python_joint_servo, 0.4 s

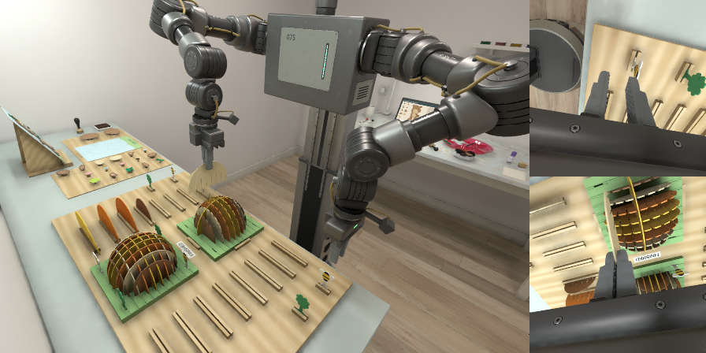R joints 101 5 -115 97 -65 7 5, 493 -50 227, 0 0 -100, 6 100 0, 1. L joints 90 52 -124 113 -58 -12 57, 420 369 118, 0 0 -100, 100 0 0, 22. Torso joints 911. Base. Camera 913 555 613, -65 -58 -50, -69 73 5
right.servo_j([1.759, 0.081, -2.003, 1.698, -1.136, 0.130, 0.094])
right.gripper.move(0.001)
left.servo_j([1.570, 0.905, -2.163, 1.966, -1.013, -0.217, 0.994])
left.gripper.move(0.022)
torso.move(0.911)
base.move(0.000, 0.000, 0.000)

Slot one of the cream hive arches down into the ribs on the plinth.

right.servo_j([1.706, 0.049, -2.031, 1.651, -1.108, 0.092, 0.030])
right.gripper.move(0.000)
left.servo_j([1.569, 0.907, -2.163, 1.968, -1.013, -0.218, 0.994])
